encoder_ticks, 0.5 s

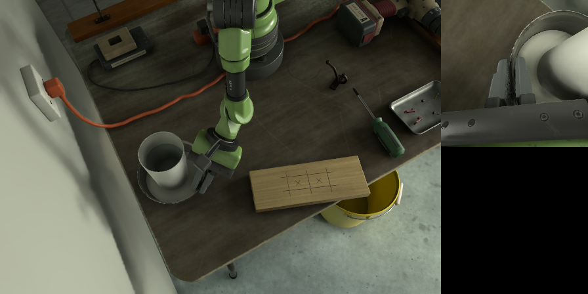R joints 34 64 108 -151 45 -46, 287 -283 786, 25 -66 -71, -72 -62 32, 8. Camera 604 -343 1498, -46 17 -87, 47 88 -8
2439,2773,3278,330,2555,1520,8

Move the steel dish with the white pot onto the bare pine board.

2242,2672,3405,333,2586,1526,0
